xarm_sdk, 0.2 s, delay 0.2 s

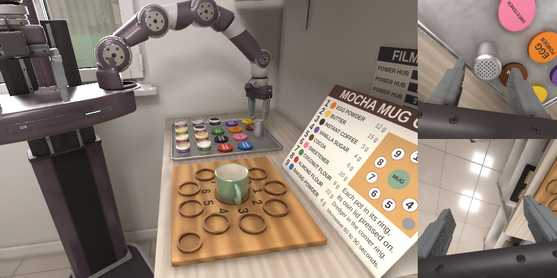R 344 -59 330, 0 0 -100, 0 100 0, 94. L 231 677 97, 1 0 -100, -100 -8 -1, 58. Base. Camera 893 -67 436, -74 54 -41, 61 79 -5
right.set_servo_cartesian([344.4, -59.3, 330.0, -179.9, -0.1, -180.0])
right.set_gripper_position(850)
left.set_servo_cartesian([230.5, 676.9, 97.4, -179.6, 0.1, -85.2])
left.set_gripper_position(526)
base.move(0.0, 0.0, 0.0)

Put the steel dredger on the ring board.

right.set_servo_cartesian([344.5, -58.7, 330.0, -180.0, -0.1, -180.0])
left.set_servo_cartesian([229.6, 681.8, 59.7, -179.6, 0.1, -85.2])
